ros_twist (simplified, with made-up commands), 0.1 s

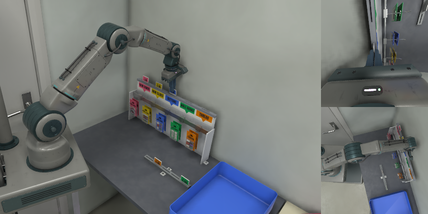R 708 181 306, 19 6 -98, -93 -30 -20, 3. Base. Camera -15 -847 906, 47 73 -50, 86 -50 8

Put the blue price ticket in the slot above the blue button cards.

twist: {linear: {x: 0.015, y: 0.002, z: -0.028}, angular: {x: 0.00, y: 0.00, z: 0.00}}
gripper: {position: 0.000}
cmd_vel: {linear: {x: 0.000, y: 0.000}, angular: {z: 0.00}}
